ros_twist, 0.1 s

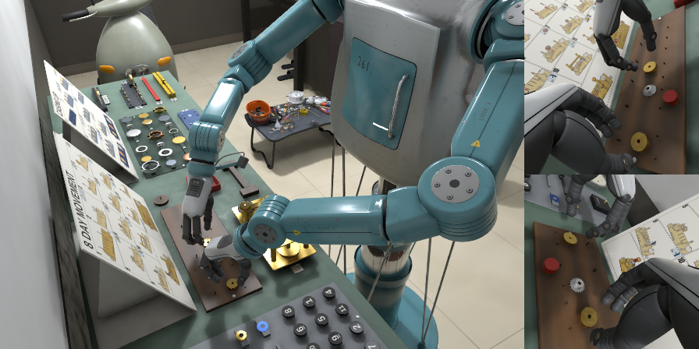R 529 -60 47, 0 0 -100, 73 68 0, 33, tips 14 23 124, 23 70 125, 6 71 125. L 528 99 56, -1 0 -100, -70 72 0, 33, tips 15 -23 124, 24 -71 125, 6 -71 125. Base. Camera 692 640 717, -34 -73 -59, -89 45 -4

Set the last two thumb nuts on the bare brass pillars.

right_twist: {linear: {x: 0.000, y: 0.000, z: 0.000}, angular: {x: 0.00, y: 0.00, z: 0.00}}
right_gripper: {position: 0.032}
right_thumb: {thumb_x: 0.000, thumb_y: 0.000, thumb_z: 0.000}
right_index: {index_x: 0.000, index_y: 0.000, index_z: 0.000}
right_middle: {middle_x: 0.000, middle_y: 0.000, middle_z: 0.000}
left_twist: {linear: {x: -0.005, y: -0.002, z: -0.008}, angular: {x: 0.00, y: 0.01, z: 0.07}}
left_gripper: {position: 0.033}
left_thumb: {thumb_x: 0.000, thumb_y: 0.000, thumb_z: 0.000}
left_index: {index_x: 0.000, index_y: 0.000, index_z: 0.000}
left_middle: {middle_x: 0.000, middle_y: 0.000, middle_z: 0.000}
cmd_vel: {linear: {x: 0.000, y: 0.000}, angular: {z: 0.00}}
